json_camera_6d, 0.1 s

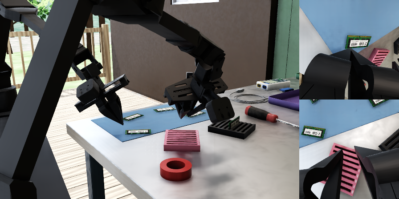R 91 38 801, -17 66 73, 90 -20 39, 22. L -77 58 842, 51 83 20, 86 -49 -18, 0. Camera 313, -2 -96 -26
{"right": {"position": [0.091, 0.038, 0.801], "rotation": [-0.407, -0.722, 0.560, 0.898, -0.202, 0.392], "gripper": 0.022}, "left": {"position": [-0.077, 0.058, 0.842], "rotation": [0.052, -0.259, 0.965, 0.856, -0.486, -0.176], "gripper": 0.000}}

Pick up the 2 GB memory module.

{"right": {"position": [0.074, 0.043, 0.799], "rotation": [-0.075, -0.775, 0.628, 0.973, 0.082, 0.217], "gripper": 0.021}, "left": {"position": [-0.077, 0.058, 0.843], "rotation": [0.051, -0.259, 0.964, 0.856, -0.485, -0.176], "gripper": 0.000}}
